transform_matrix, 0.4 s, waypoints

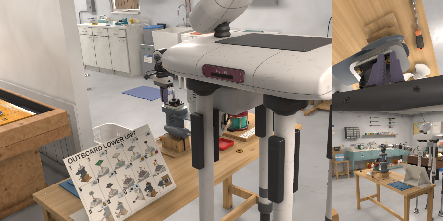R 783 -254 283, 0 0 -100, 99 -15 0, 10. Base. Camera -610 892 858, 73 -60 -33, -65 -75 -7
matrix: 0.146 0.989 0.001 0.783 0.989 -0.146 -0.001 -0.254 -0.001 0.001 -1.000 0.283; gripper: 0.010
base: 0.000 0.000 0.000

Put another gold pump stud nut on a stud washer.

matrix: 0.453 0.892 0.001 0.785 0.892 -0.453 -0.003 -0.255 -0.002 0.003 -1.000 0.281; gripper: 0.007
